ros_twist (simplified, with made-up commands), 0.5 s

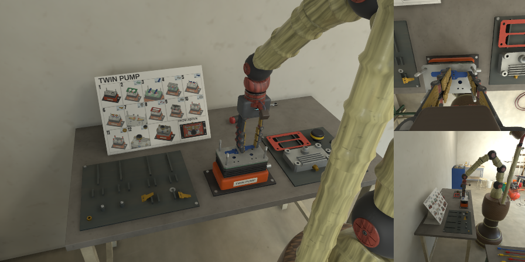R 509 118 939, 0 0 -100, 12 -99 0, 44. Base. Camera -275 417 1582, 80 -12 -59, -15 -99 0

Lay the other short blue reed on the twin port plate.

twist: {linear: {x: 0.000, y: 0.001, z: -0.009}, angular: {x: 0.00, y: 0.00, z: -0.02}}
gripper: {position: 0.039}
cmd_vel: {linear: {x: 0.000, y: 0.000}, angular: {z: 0.000}}
